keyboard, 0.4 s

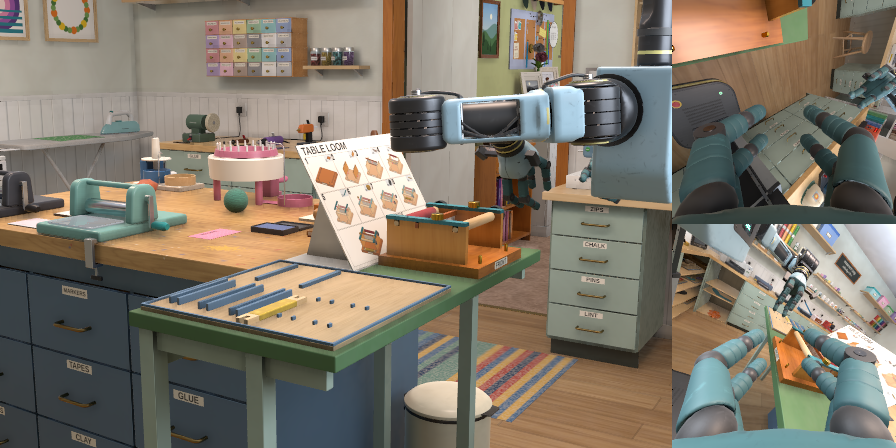R 599 259 1911, -71 -1 -70, -58 -56 59, 40, tips 18 -28 131, 19 28 131, -19 28 131, -19 -28 131. L 409 261 1724, 46 76 45, 54 -65 54, 38, tips 19 28 131, 19 -27 131, -19 -26 131, -19 27 131. Base. Camera 435, 0 18 98, 100 0 0

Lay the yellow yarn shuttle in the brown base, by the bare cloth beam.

R> d1 x1 L> a1 r3 s2 x1 middle 0 -1 0
